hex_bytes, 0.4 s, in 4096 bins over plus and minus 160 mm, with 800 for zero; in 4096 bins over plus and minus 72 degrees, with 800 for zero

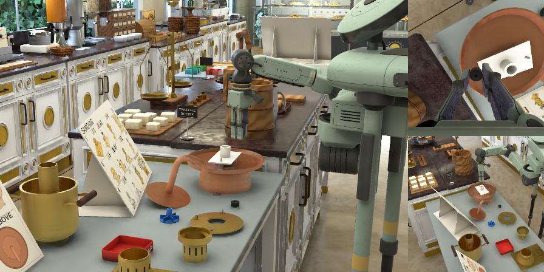R 126 501 1999, -1 100 1, -65 0 -76, 25. Base. Camera 668, 0 25 97, 100 0 0

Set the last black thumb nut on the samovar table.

A974258DF80380AACCFFF800800800
